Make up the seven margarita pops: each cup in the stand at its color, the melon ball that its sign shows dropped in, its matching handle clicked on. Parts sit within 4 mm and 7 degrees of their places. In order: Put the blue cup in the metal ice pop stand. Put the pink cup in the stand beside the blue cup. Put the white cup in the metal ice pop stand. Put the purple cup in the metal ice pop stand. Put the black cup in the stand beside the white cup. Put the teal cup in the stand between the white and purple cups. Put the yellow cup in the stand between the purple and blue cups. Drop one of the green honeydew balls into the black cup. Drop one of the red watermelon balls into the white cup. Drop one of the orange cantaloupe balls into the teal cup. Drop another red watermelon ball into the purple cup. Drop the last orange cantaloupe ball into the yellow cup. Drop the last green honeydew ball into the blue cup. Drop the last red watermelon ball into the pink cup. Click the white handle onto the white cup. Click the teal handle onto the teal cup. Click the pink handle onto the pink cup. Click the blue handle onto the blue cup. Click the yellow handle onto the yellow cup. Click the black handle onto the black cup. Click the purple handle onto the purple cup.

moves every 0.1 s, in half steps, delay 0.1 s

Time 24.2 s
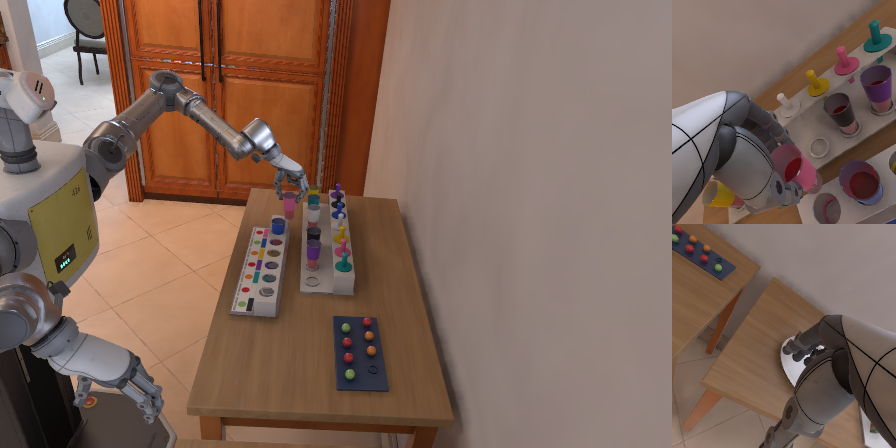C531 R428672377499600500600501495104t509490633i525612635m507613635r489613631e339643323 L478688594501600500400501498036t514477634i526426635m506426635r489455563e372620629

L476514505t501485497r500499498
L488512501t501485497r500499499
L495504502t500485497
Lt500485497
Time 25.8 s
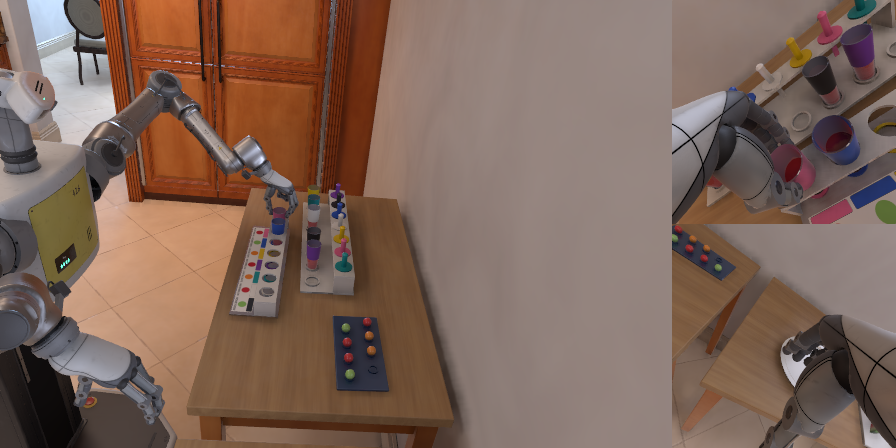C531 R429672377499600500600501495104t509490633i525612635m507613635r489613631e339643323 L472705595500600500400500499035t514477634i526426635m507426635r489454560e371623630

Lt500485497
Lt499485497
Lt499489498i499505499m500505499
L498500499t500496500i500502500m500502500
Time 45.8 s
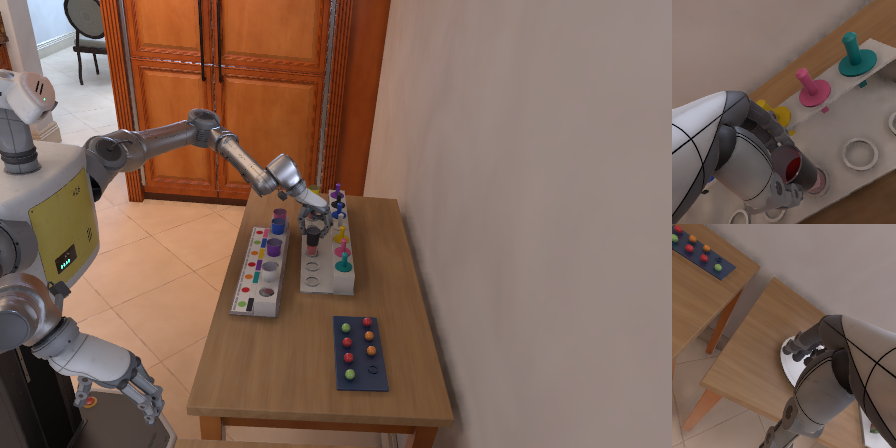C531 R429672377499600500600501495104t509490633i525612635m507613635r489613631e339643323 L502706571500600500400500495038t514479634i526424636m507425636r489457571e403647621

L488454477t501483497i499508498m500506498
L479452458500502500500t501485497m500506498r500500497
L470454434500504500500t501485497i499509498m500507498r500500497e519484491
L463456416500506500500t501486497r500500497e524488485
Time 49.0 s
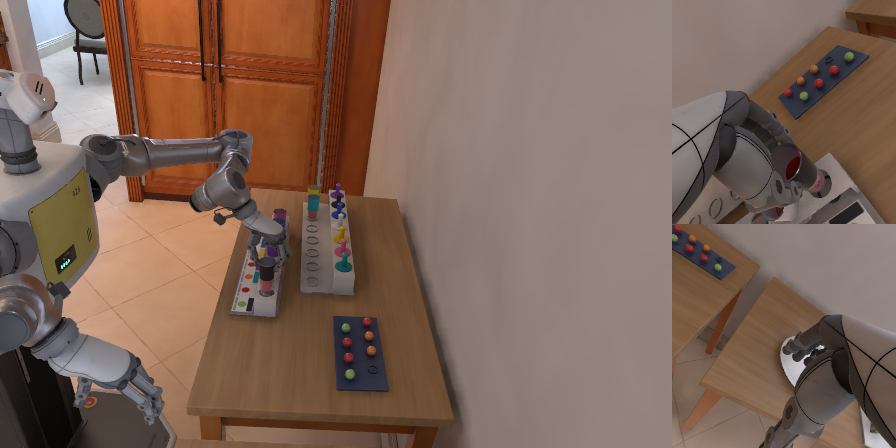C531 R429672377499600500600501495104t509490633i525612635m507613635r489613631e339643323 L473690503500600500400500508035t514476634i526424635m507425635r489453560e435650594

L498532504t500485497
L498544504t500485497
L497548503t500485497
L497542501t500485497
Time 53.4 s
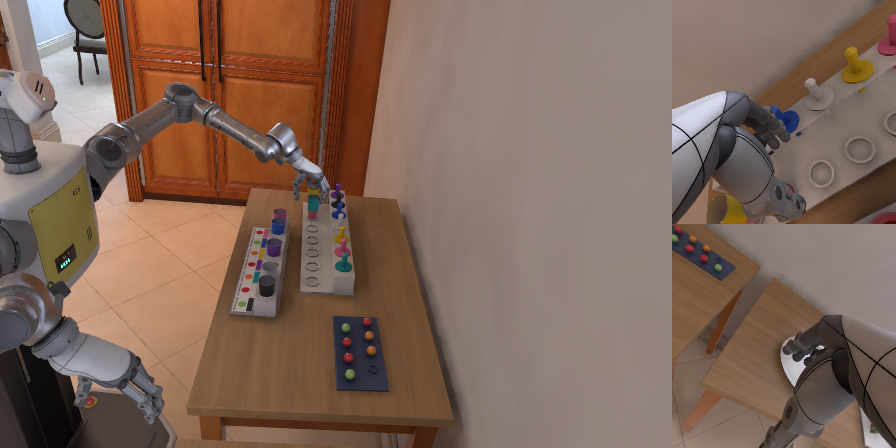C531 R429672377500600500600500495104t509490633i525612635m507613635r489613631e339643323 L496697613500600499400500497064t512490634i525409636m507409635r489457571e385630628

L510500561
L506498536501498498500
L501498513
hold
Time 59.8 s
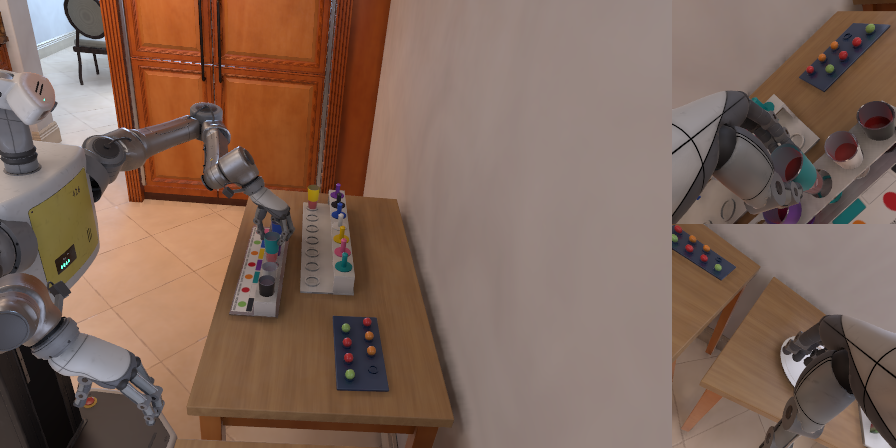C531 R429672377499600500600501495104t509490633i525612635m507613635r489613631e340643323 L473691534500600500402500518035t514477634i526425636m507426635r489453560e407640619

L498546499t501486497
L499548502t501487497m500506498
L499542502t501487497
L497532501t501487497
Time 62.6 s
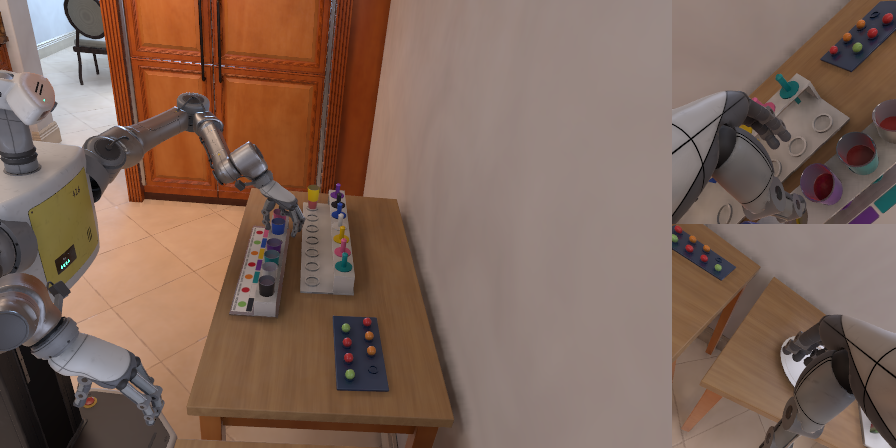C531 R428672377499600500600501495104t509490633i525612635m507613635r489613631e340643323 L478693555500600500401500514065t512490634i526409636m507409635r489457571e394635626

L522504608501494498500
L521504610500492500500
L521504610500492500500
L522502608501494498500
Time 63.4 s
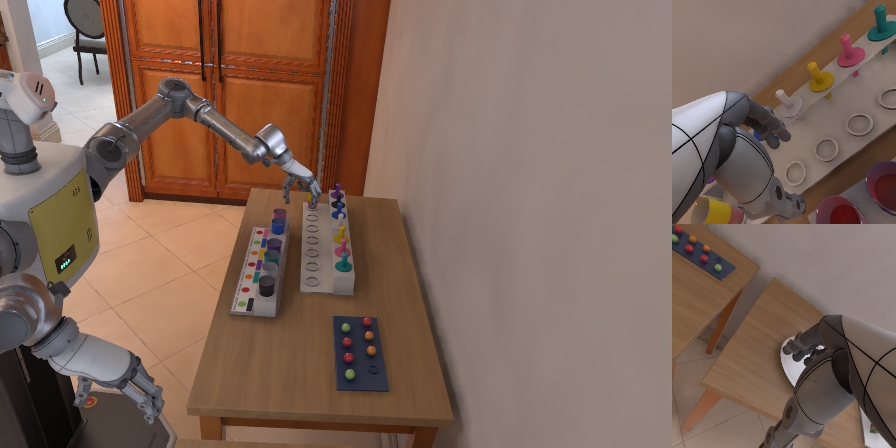C531 R429672377500600500600500495104t509490633i525612635m507613635r489613631e340643323 L488695602500600499400500505065t512490634i526409636m507409635r489457571e380626629

L522504608500494500500
L522504608500492500500
L522502606503492499500
L520502601503494499500
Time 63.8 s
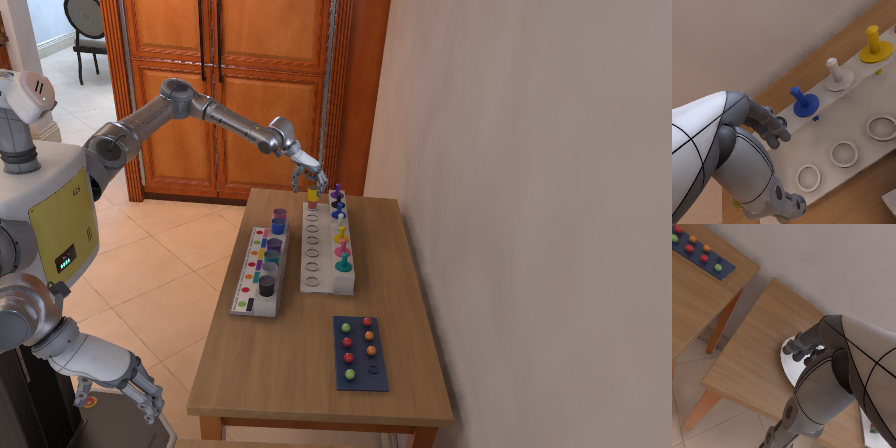C531 R429672377500600500600500495104t509490633i525612635m507613635r489613631e339643323 L494697626500600499400500500065t512490634i526409636m507409635r489457571e382627629

L517500584503494499500
L512500560
L506498536502498501500
hold
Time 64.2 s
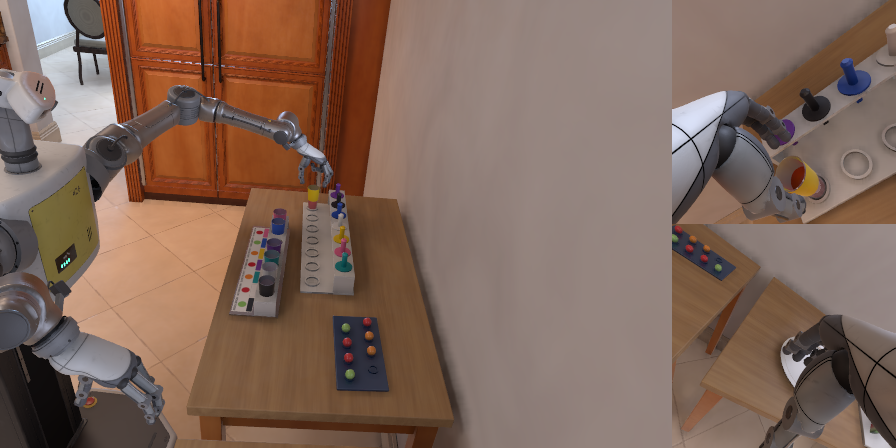C531 R429672377499600500600501495104t509490633i525612635m507613635r489613631e339643323 L498697644500600499400500496065t512490634i526409636m507409635r489457571e387632628

hold
hold
L498498499
L498508499t501497500i500502500m500504500
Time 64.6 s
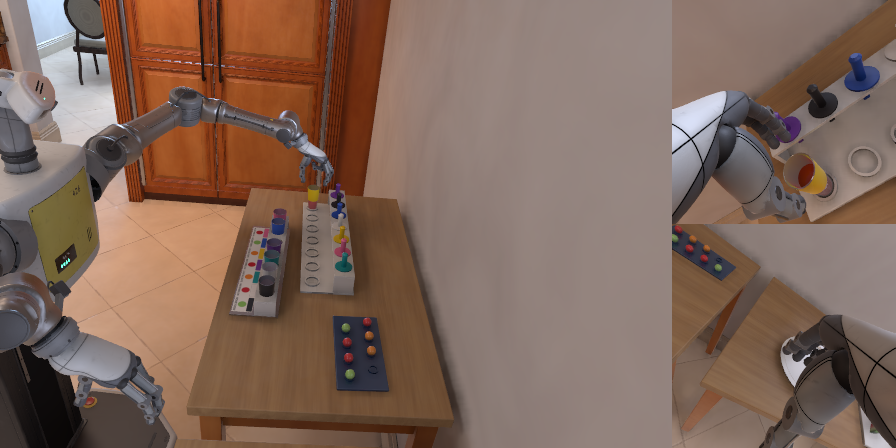C531 R429672377499600500600501495104t509490633i525612635m507613635r489613631e339643323 L498697646500600500400500496065t512490634i526409636m507409635r489457571e388632628

L499524497t501495500i500503500m500505500
L499534497t501495500i500503500m500505500
L497536497t501496500i500504500m500505500
L496528498t501496500i500504500m500505500
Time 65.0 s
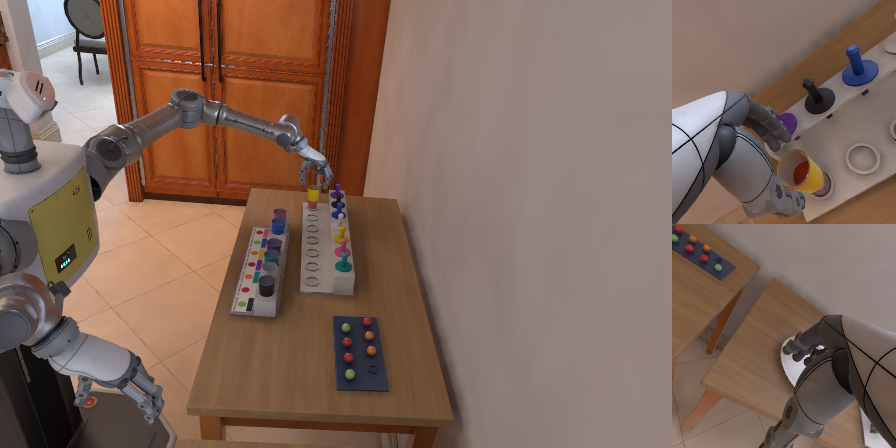C531 R429672377499600500600501495104t509490633i525612635m507613635r489613631e339643323 L498702646500600500400500496057t513486634i526411636m507413636r489457571e389634627

Lt501496500i500505500m500505500
Lt501496500i500506499m500505500
L498498499t501496500i500506499m500505499
Li500506500m500505500
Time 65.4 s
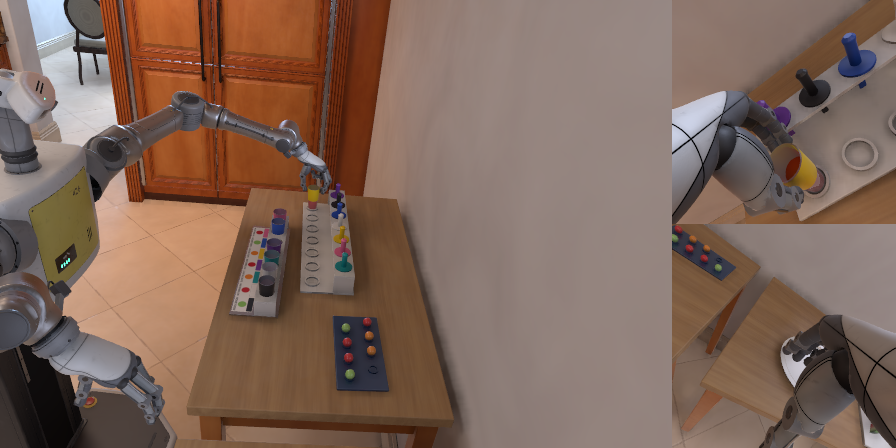C531 R429672377499600500600501495104t509490633i525612635m507613635r489613631e339643323 L498706646500600500400500496046t513481634i526417636m507420636r489457571e389636628

Lt501497500i500504500m500505500
Lt501496500i500504500m500504500
Lt500501500i500505500m500499500
L496488498m500499500
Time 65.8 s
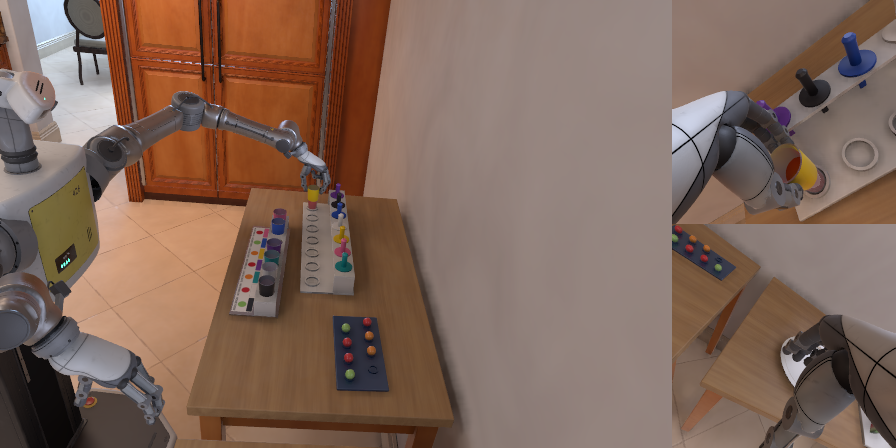C531 R429672377499600500600501495104t509490633i525612635m507613635r489613631e339643323 L498706646500600500400500496039t514478634i526423635m507424636r489457571e389636627

L496474498t500496499i499501499m500503499
L495454491t501488498i499502499m500506498r500500497
L491436476t501487498
L483434451t501488498i500504499m500505498r500500497
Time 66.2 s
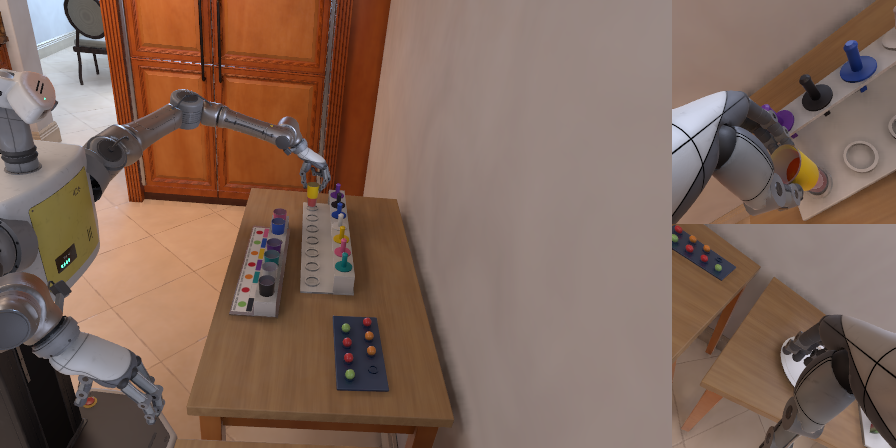C531 R429672377499600500600501495104t509490633i525612635m507613635r489613631e339643323 L498701645500600500400500495037t514478634i525425635m507425635r489457571e388634628

L474446425t501487498i499506499m500506498r500500497
L469458407t501486498i499507499m500507498r500500497
L466466399t501486498r500500497
L465468397498502499500t501487497r500499497
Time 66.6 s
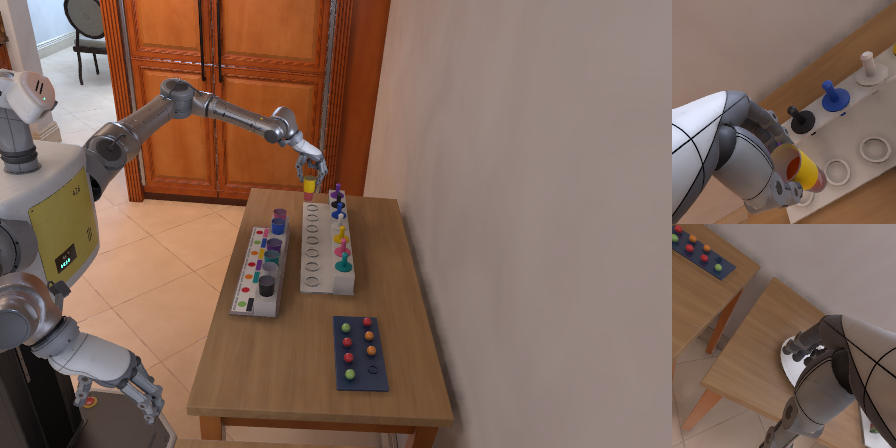C531 R428672377499600500600501495104t509490633i525612635m507613635r489613631e339643323 L494690631500600501400500495036t514477634i525424635m507425635r489457566e381626629

L465470397t501487497r500499497
L465468397497502501500t501487497r500499497
L465468397499502502500t500487497
L466470395t500487497r500499498
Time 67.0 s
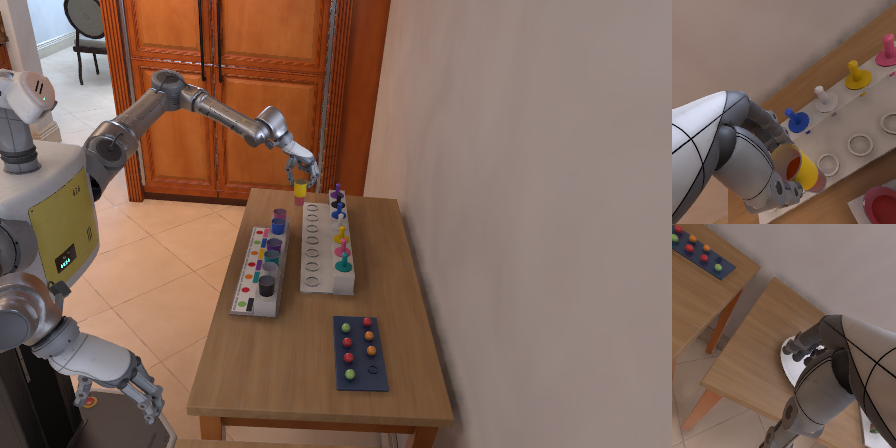C531 R429672377499600500600501495104t509490633i525612635m507613635r489613631e340643323 L486683609501600501400501496035t514477634i525424636m507425635r489455562e375620629

L465468397497502501500t500487497
L465470397t500487497r500498499e511494496
L465474397499502502500t500487497
L469488403500504500500t500487497
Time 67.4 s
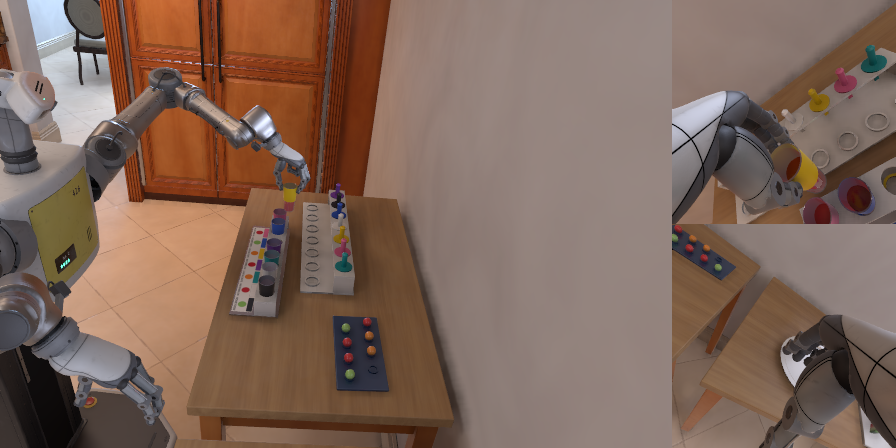C531 R429672377499600500600501495104t509490633i525612635m507613635r489613631e340643323 L479677587500600500400500497035t514477634i525425635m507425635r489454560e375618628

L473512413t500487498
L477538433t500487498
L484560458t500487498
L490562478t500486497
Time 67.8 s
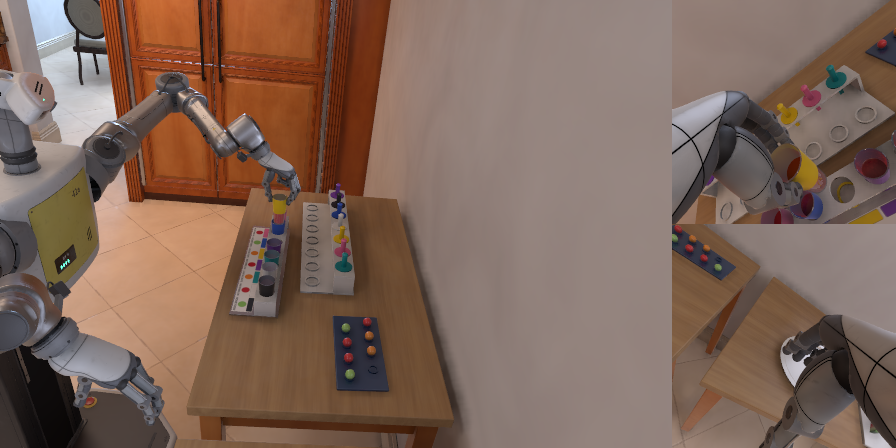C531 R429672377499600500600501495104t509490633i525612635m507613635r489613631e340643323 L474679568501600501400501499036t514477634i525425635m507426635r489453560e381622628

L493550490t500486497
L495530496t500486497
Lt500486497
L497500501t500487497
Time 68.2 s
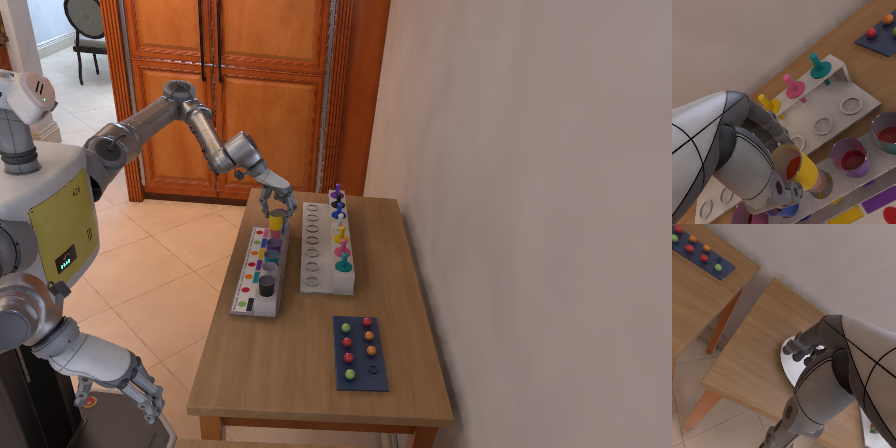C531 R429672377499600500600501495104t509490633i525612635m507613635r489613631e340643323 L472690565500600500400500499035t514477634i525425635m507426635r489453560e384628628

Lt500487497
Lt500487497
L499506502t500487497
L501518503t500487497
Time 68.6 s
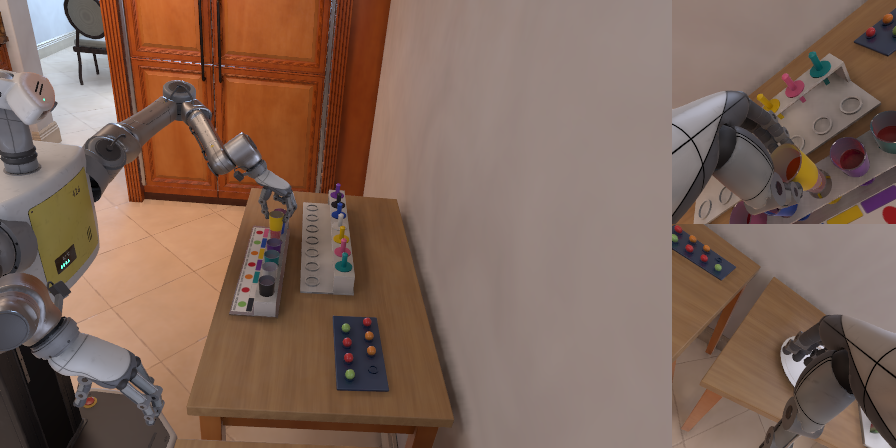C531 R429672377499600500600501495104t509490633i525612635m507613635r489613631e340643323 L472690565500600500400500499035t514477634i525425635m507426635r489453560e384628628

L501532503t500487497i500506498
L499544502t500487497
L497546501t500487498
L497540501t500487498
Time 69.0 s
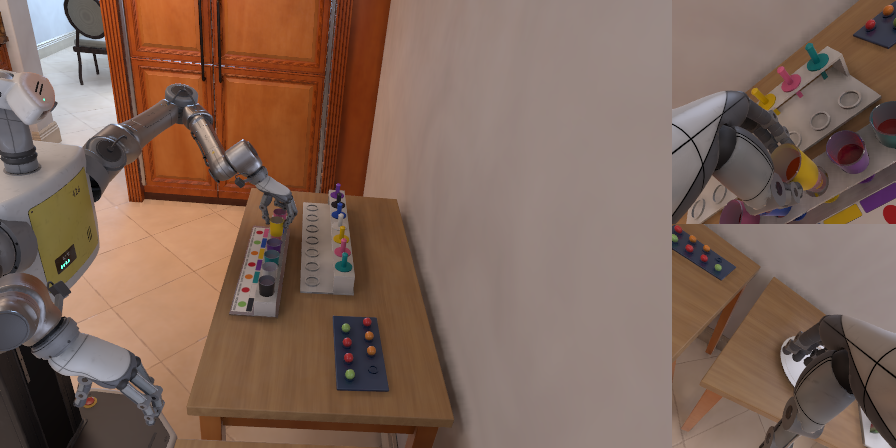C531 R429672377499600500600501495104t509490633i525612635m507613635r489613631e340643323 L473696565500600500400500499035t514477633i526425635m507426635r489453560e385631628

L497532501t500487498
L498524499t500486497
L498516499t500486497
Lt500486497
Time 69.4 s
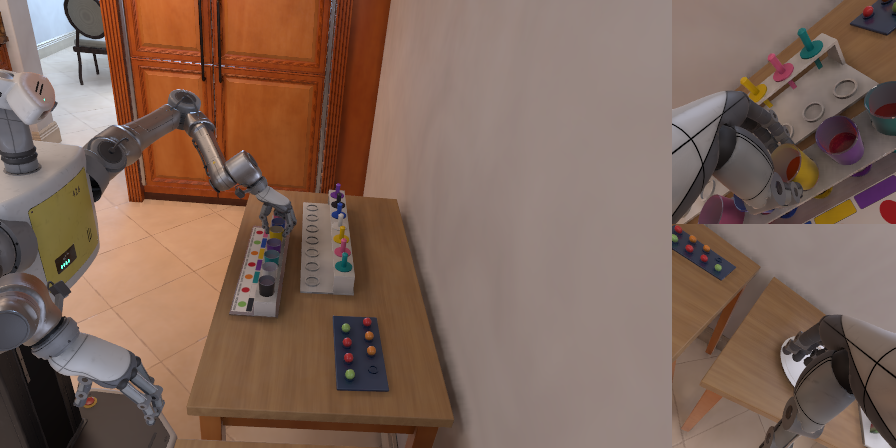C531 R429672377499600500600501495104t509490633i525612635m507613635r489613631e340643323 L473705565500600500400500499035t514477634i526425635m507426635r489453560e386636628

Lt500487497
Lt500487497
Lt500487497
Lt500487498
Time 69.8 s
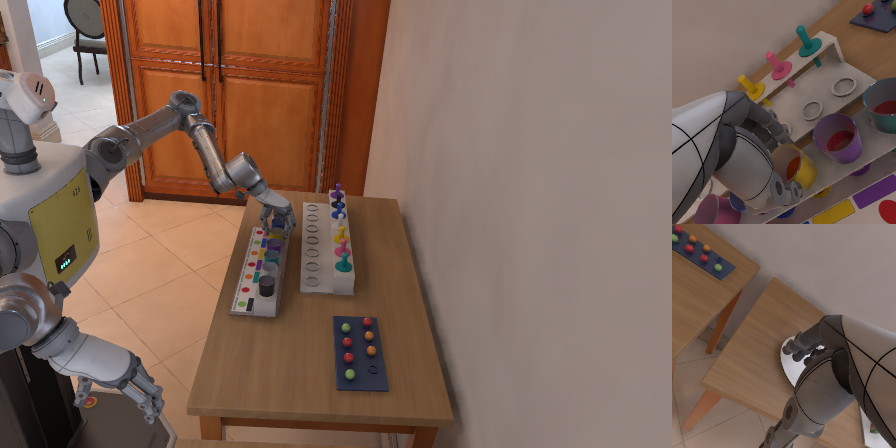C531 R429672377499600500600501495104t509490633i525612635m507613635r489613631e340643323 L473706565500600500400500499035t514477634i526425635m507426635r489453560e386636628

L497498501t500490499i499504500m499505499
Lt500497500i500501500m500502500
L497500501t500500499i500500499m501500500
Lt500501500i500500499m500499500
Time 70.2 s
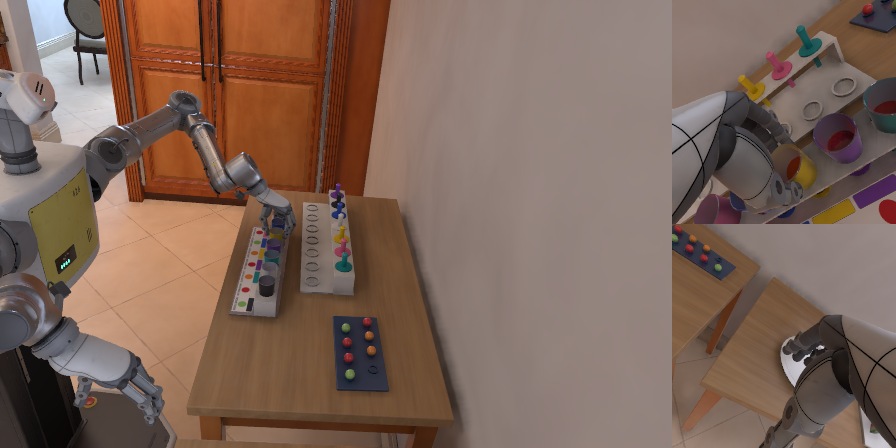C531 R429672377499600500600501495104t509490633i525612635m507613635r489613631e340643323 L473706565500600500400500499036t514477634i526424635m507425635r489453560e386636628

Li500499500
Lt500501500m500499500
Lt500502499i500497500m500497499
Lt499506500i500493500m500491500r500501503
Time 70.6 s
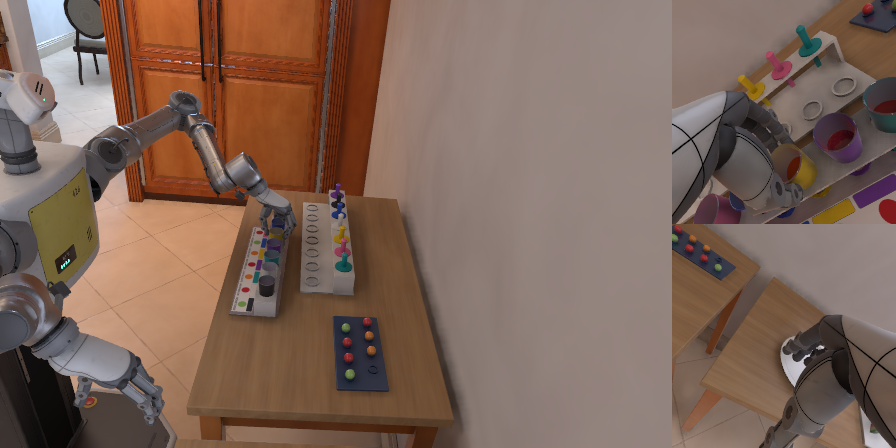C531 R429672377499600500600501495104t509490633i525612635m507613635r489613631e340643323 L473706565500600500400500499039t514479634i526423635m507424635r489453560e386636628

L498496499i500493500r500503506
L498482499t500503500i500495500r500503507
L498464499m500498500r500502507
L503444493e504470495
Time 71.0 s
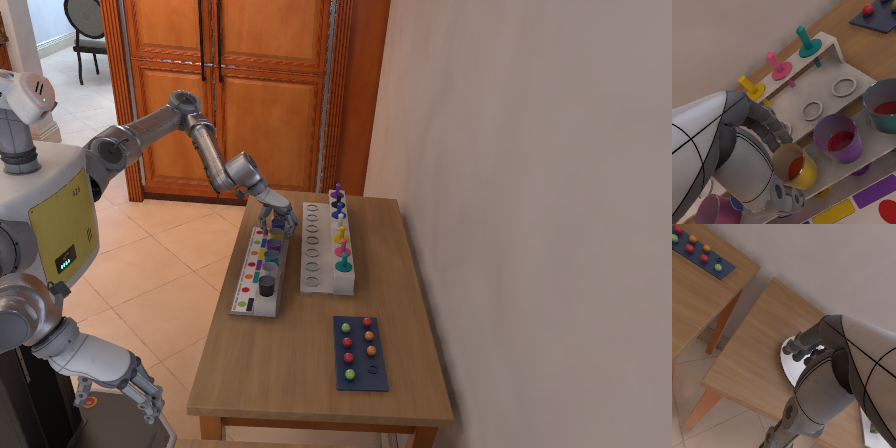C531 R429672377499600500600501495104t509490633i525612635m507613635r489613631e340643323 L473705565500600500400500499053t513484634i526416635m507415635r489456566e386636628

L510436483r500500503
L523450462t500500501
L539476443i499499501
L549500430
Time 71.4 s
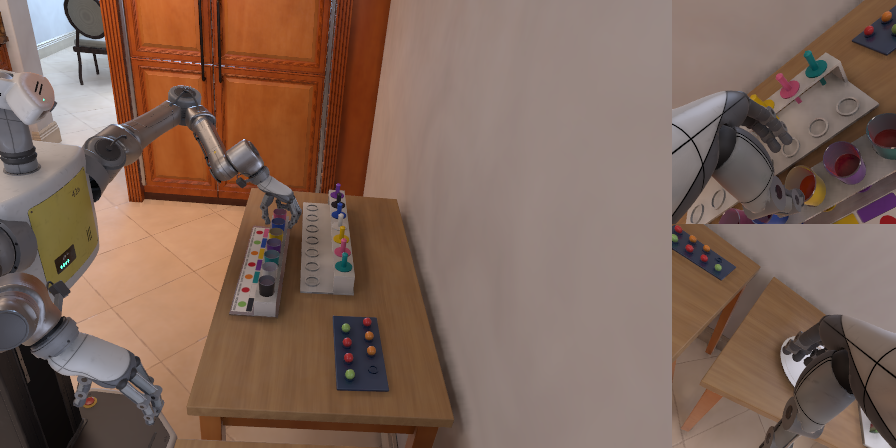C531 R428672377500600500600500495104t509490633i525612635m507613635r489613631e340643323 L475693561500600500400500499053t513484634i526415635m507415635r489457571e390632627

L553516421
L555522417500500500500
L555520417
L553520416e583538437
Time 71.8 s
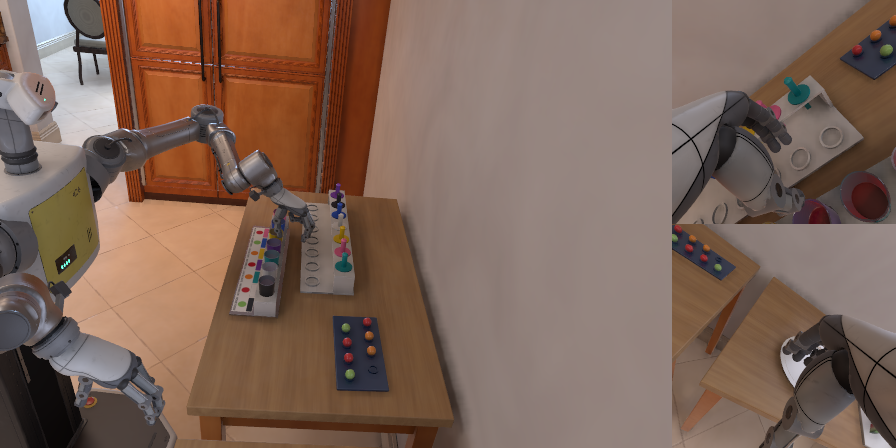C531 R429672377499600500600501495104t509490633i525612635m507613635r489613631e340643323 L486695547499600500400499499054t513484634i525414636m507415635r489457571e410643618

L553522416
L555522417
L555522417
L554522419
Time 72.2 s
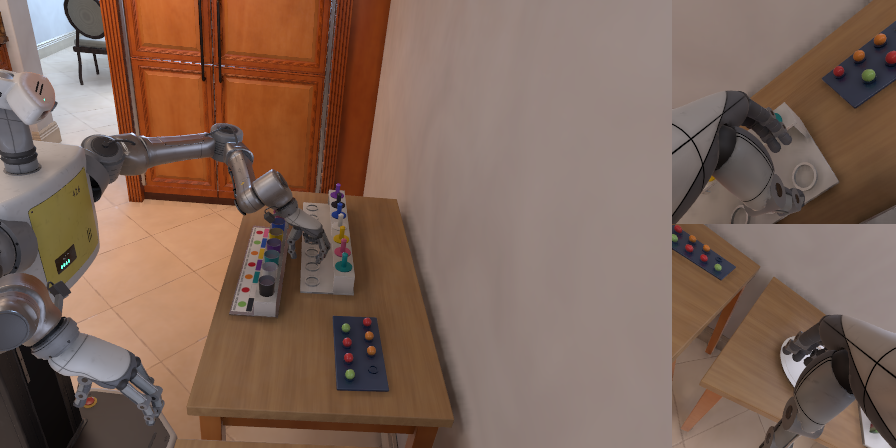C531 R429672377499600500600501495104t509490633i525612635m507613635r489613631e339643323 L498700528499600500400499499054t513484634i525414636m507415635r489457571e427651603

L554522419
L556522420
L556520420e549514410
L556522420
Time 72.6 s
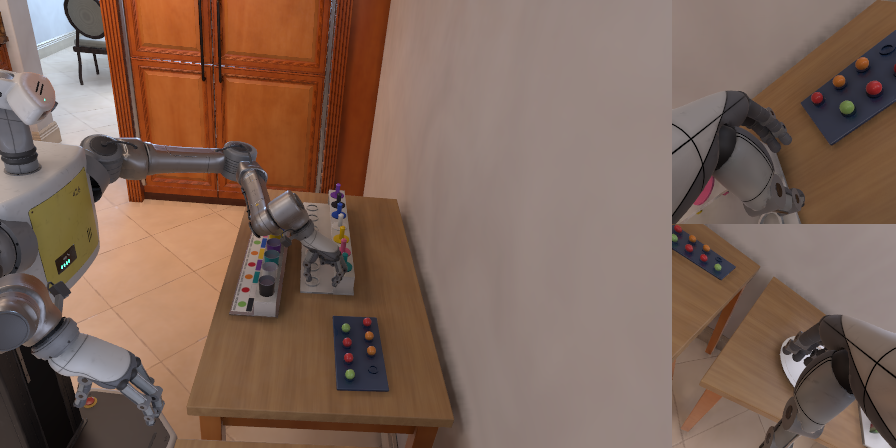C531 R429672377499600500600501495104t509490633i525612635m507613635r489613631e339643323 L512706508499600500400499499054t513484634i525414636m507415635r489457571e440658584

L555520422
L551520426
L543518438
L529520460
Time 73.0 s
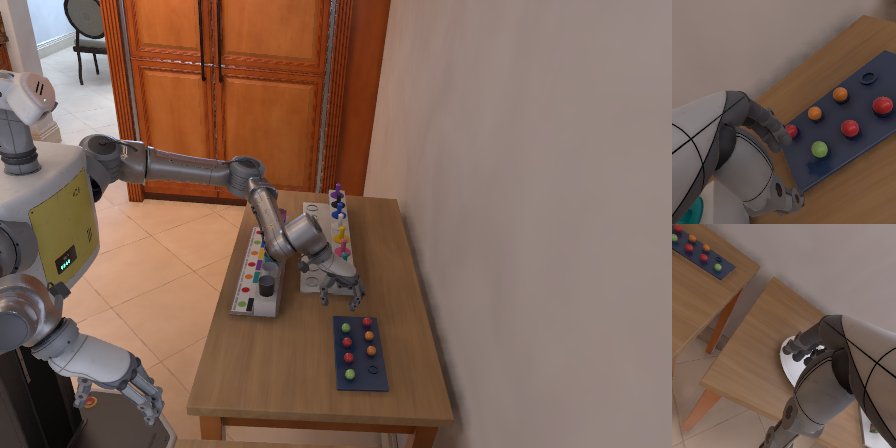C531 R429672377499600500600501495104t509490633i525612635m507613635r489613631e339643323 L524710490499600501400499499054t513484634i525414636m507415635r489457571e448660565

L515522481
L506514496
hold
L498498504
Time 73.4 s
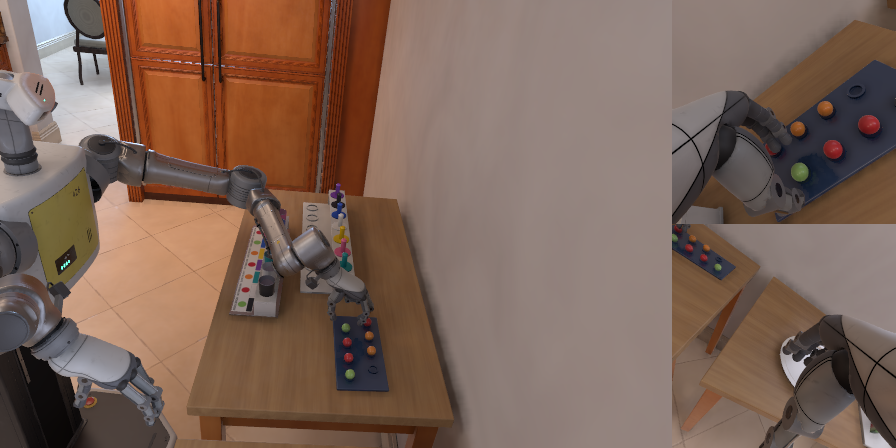C531 R429672377499600500600501495104t509490633i525612635m507613635r489613631e339643323 L528715484499600501400499499054t513484634i525414636m507415635r489457571e450663556

hold
L497500503t500498500i500502500m500502500
L498506504t501495500i500505500m500505500
L498514504i500505500m500505500
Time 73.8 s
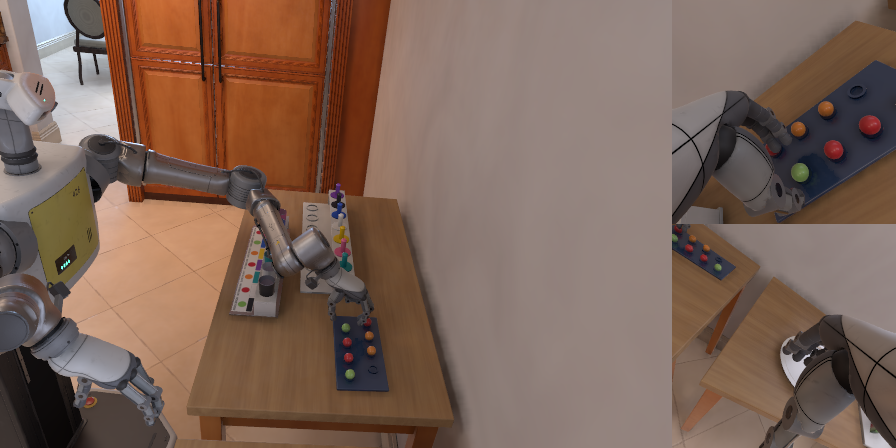C531 R429672377499600500600501495104t509490633i525612635m507613635r489613631e339643323 L528715484500600500400500499053t513484634i525414636m507415635r489457571e450663557

L498524504t501495500i500506500m500505500
L498528504t501495500i500507500m500505500e499512493
L499526502i500506500m500505500e499510493
L499518502t501495500i500507500m500505500
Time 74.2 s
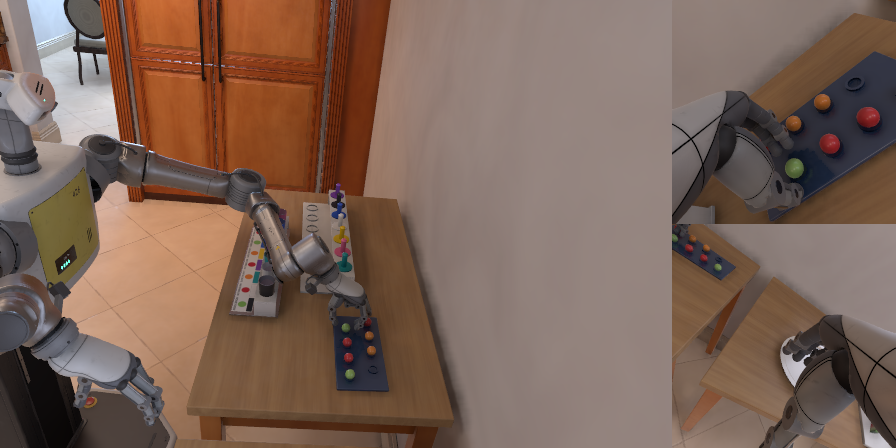C531 R429672377499600500600501495104t509490633i525612635m507613635r489613631e339643323 L528720484500600500400500499039t514478634i525422636m507422635r489457571e449665556

Lt501495500i500507500m500505500
L497500503t501495500i500507500m500505500
Lt501495500i500507500m500505500
Lt501495500i500507499m500505500
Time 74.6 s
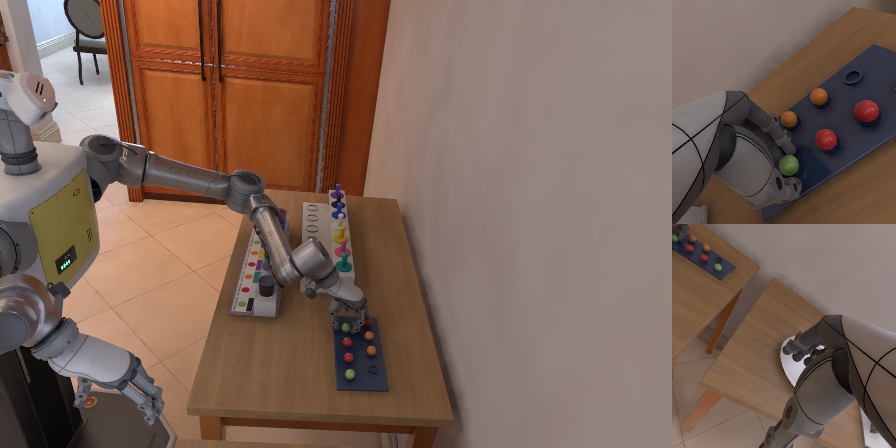C531 R429672377499600500600501495104t509490633i525612635m507613635r489613631e339643323 L528723484500600500400500499026t515472634i525431636m507428635r489457571e449666556

Lt501495500i500503499m500505500
Lt500499500i500501499m500505500
L497498501m500505500
Lm500505500
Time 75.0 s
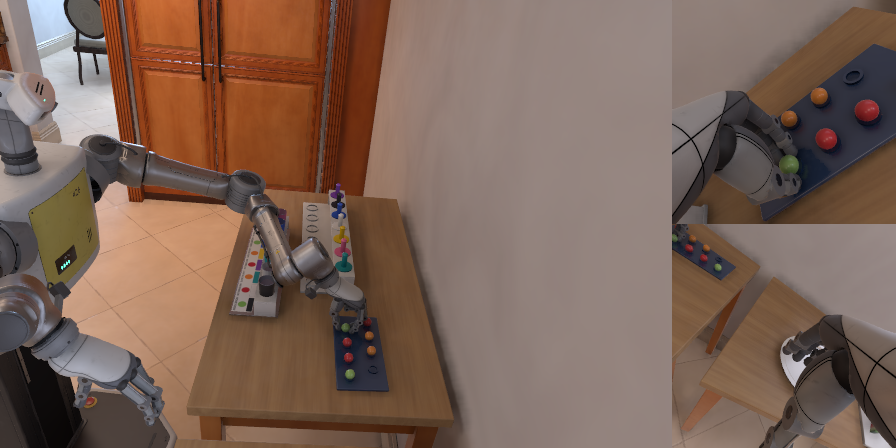C531 R429672377499600500600501495104t509490633i525612635m507613635r489613631e339643323 L528723484500600500400500499018t515468635i526434636m507434635r489457571e449667556

Lt501493498i499503499m500501499
L497496501t501487497i499505499m500503498r500500498
L497480501t502485496i499507498m500505497r500500497
L495458502t501487497r500500497
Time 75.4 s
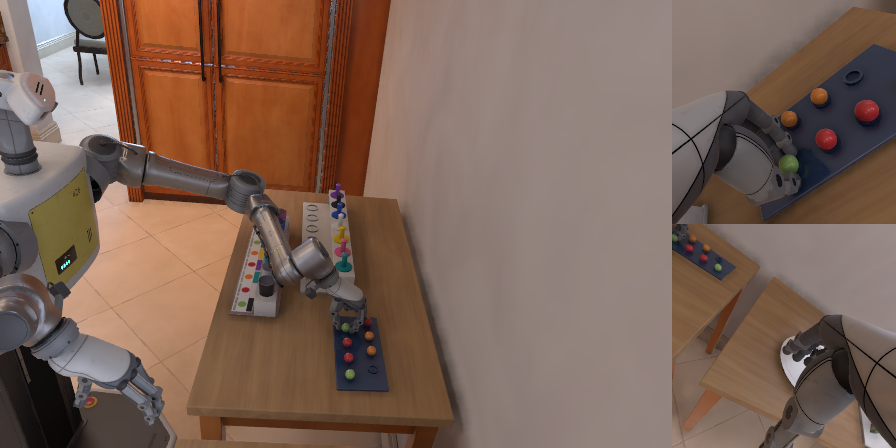C531 R429672377499600500600501495104t509490633i525612635m507613635r489613631e339643323 L528722484500600500400500499016t516467634i526434636m507435636r489457571e449666556

L483432508t501488497i499508498m499507497r500500497
L467418516t501488496r500500497e502458529
L439426523t501487496i498508497r500500497e493464550
L414444530t501486496i498509497r500499497e486476561
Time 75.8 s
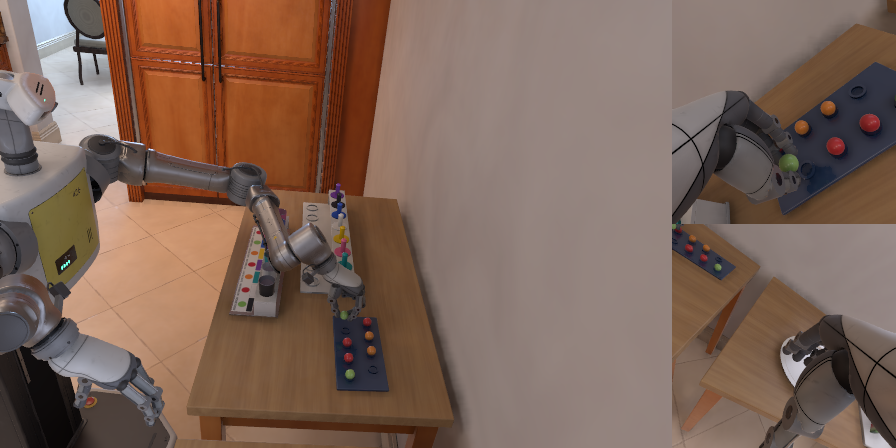C531 R429672377499600500600501495104t509490633i525612635m507613635r489613631e339643323 L525710485500600500400500499014t516466634i526434636m506437635r489456566e449660560

L400464536t501486496r500499497e479490565
L395474538t501486496r500499497e476494564
L393480538t501486496e475490561
L393480538t501486496r500499498
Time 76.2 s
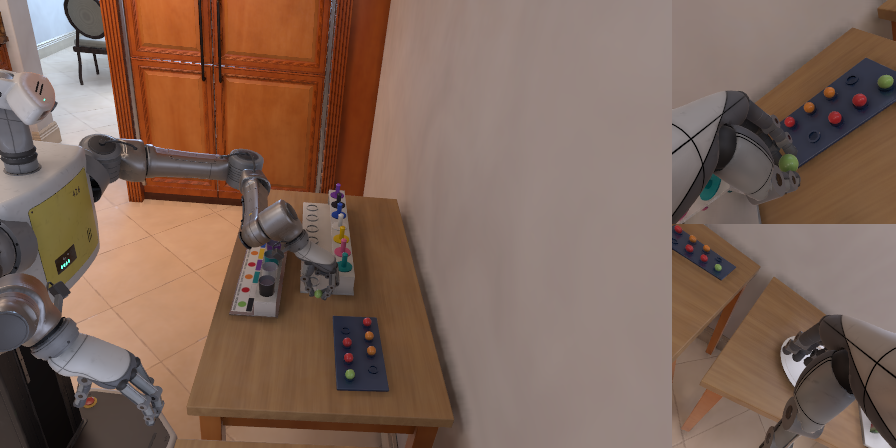C531 R428672377499600500600501495104t509490633i525612635m507613635r489613631e339643323 L508701491501600500400501499014t516466634i526434636m506437635r489455563e445657575

L396478537t500486496
L399480536t500486496r500498499
L411486532t500486496
L429494525t500486496
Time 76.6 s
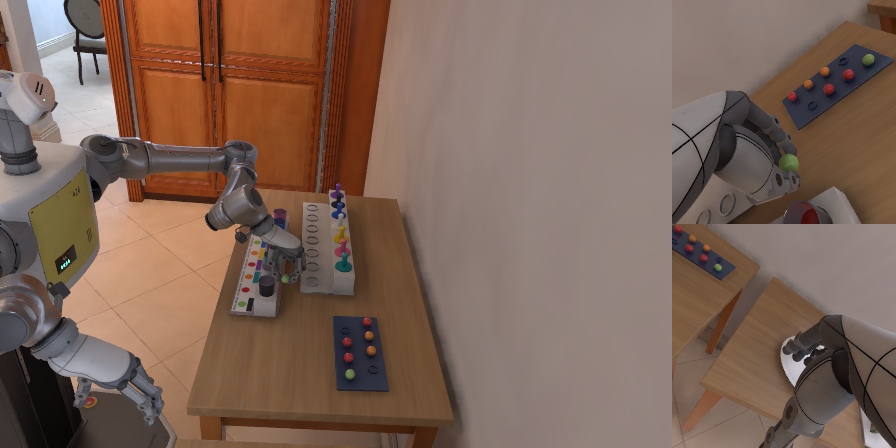C531 R428672377499600500600501495104t509490633i525612635m507613635r489613631e339643323 L483696499501600500400501499014t516466634i526434636m506437635r489454560e439656587

L456510515t500486496
L479524508t500486496
L493520506t500486496
L497506503t500486496
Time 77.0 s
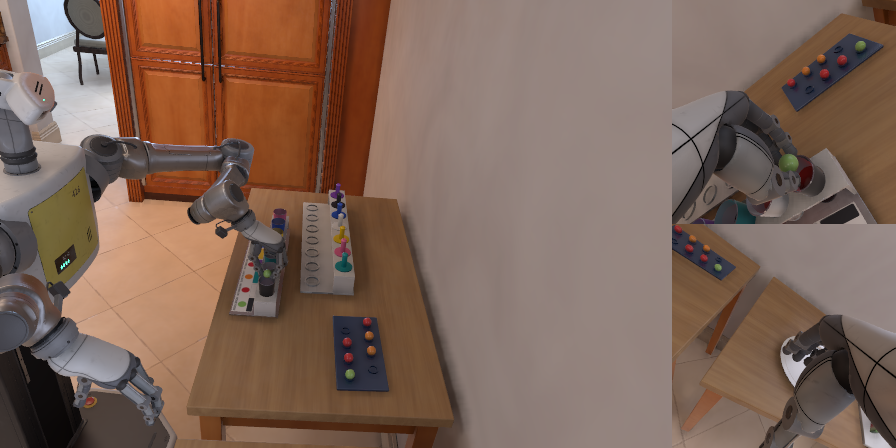C531 R428672377499600500600501495104t509490633i525612635m507613635r489613631e339643323 L473698503500600500400500499014t516466634i526434636m506437635r489453560e436658591

Lt500486496
L497498501t500486496
Lt500490497i499506498m500504498
Lt500497499i500502499m500501499
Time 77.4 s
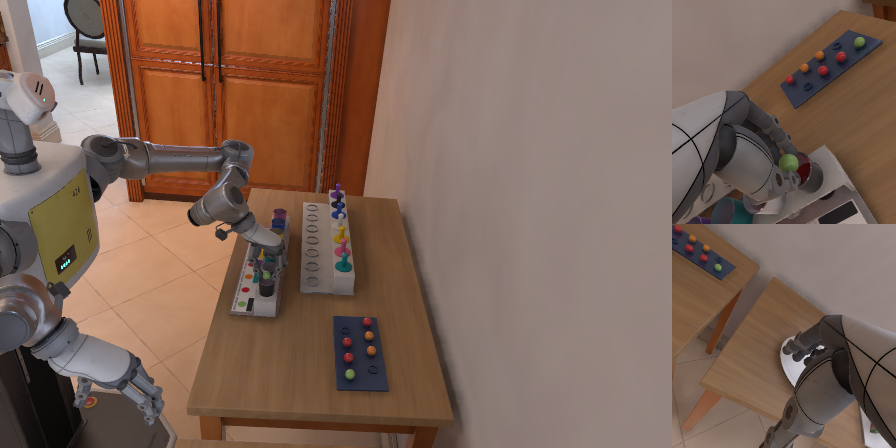C531 R429672377499600500600501495104t509490633i525612635m507613635r489613631e339643323 L473699503500600500400500499014t516466634i526434636m506437635r489453560e435658591

L499500502t500501500i500499500m500499500
hold
L497500503i500499500m500499500
Lt500501500i500499500m500499500
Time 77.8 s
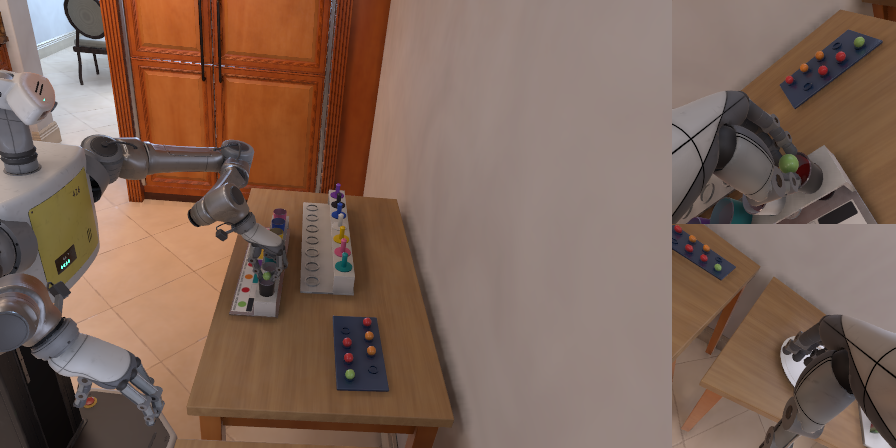C531 R429672377499600500600501495104t509490633i525612635m507613635r489613631e339643323 L473699503500600500400500499017t516468634i526433636m506436635r489453560e436658591

Lt500503500i500497500m500497500
Lt499507500i499493500m500491500r500501503
L499496502t499509500i500491500m500488500r500503506
L502482501t499508500i500492500m500489500r500503507e504482500
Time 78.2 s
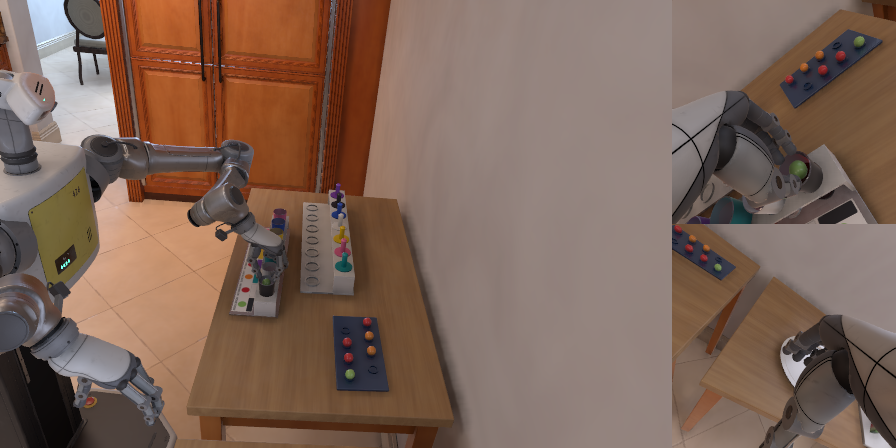C531 R429672377499600500600501495104t509490633i525612635m507613635r489613631e339643323 L473699503500600500400500499024t515471634i526429636m506431635r489453561e435658591

L508472497t499504500i500495500r500502507
L524478486t500501500
L545494474r500500503
L565512463
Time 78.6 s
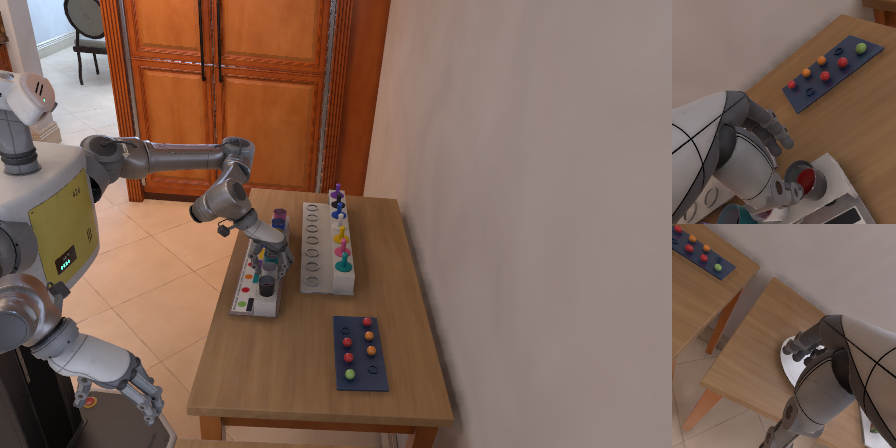C531 R428672377499600500600501495104t509490633i525612635m507613635r489613631e340643323 L475696502500600500400500499041t514478634i526421636m506421635r489457569e437655589

L580524455
L587528452e530514439
L588530450e529510436
L588530450
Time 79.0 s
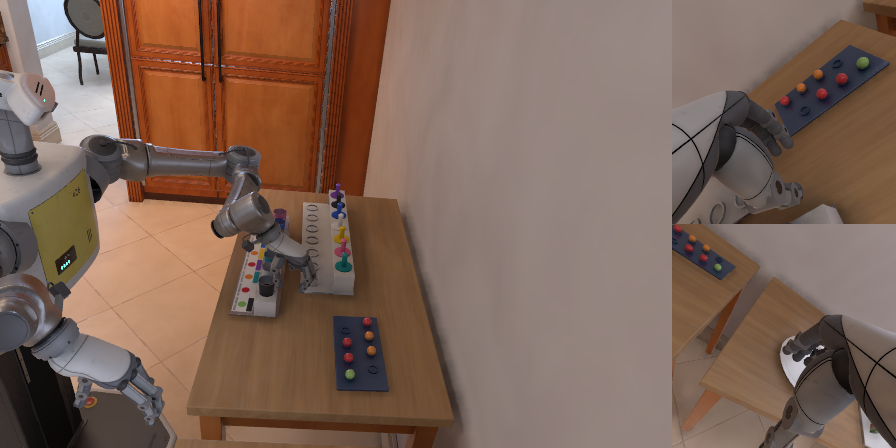C531 R429672377499600500600501495104t509490633i525612635m507613635r489613631e340643323 L492700492499600501400499499041t514478634i526421636m506420635r489456571e443657578

L587530452
L590530451
L590528451
L582528454e518504416
